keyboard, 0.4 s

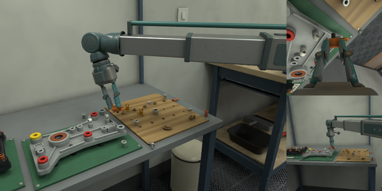R -112 348 757, 26 95 -20, 93 -30 -22, 20. Base. Camera 464, -1 38 92, 100 1 0

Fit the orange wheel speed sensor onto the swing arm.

> a95 f1 s32 k21 q7 j13 x20
